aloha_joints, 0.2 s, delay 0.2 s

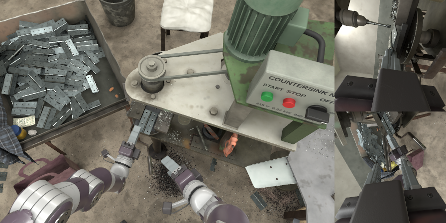R joints -12 53 21 96 -67 -49 101, 478 60 849, 24 77 -59, -18 -56 -80, 46. L joints 4 106 38 29 11 -83 -91, 559 270 681, 96 27 0, 0 0 -100, 1. Torso joints 717. Camera 334 -25 1665, 33 22 -92, 56 -83 0
[0.076, 1.851, 0.669, 0.504, 0.194, -1.454, -1.592, 0.01, -0.210, 0.933, 0.370, 1.668, -1.173, -0.861, 1.767, 0.49, 0.717]

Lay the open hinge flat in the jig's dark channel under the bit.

[0.078, 1.922, 0.612, 0.463, 0.192, -1.427, -1.597, 0.00, -0.210, 0.934, 0.370, 1.668, -1.173, -0.861, 1.767, 0.49, 0.717]
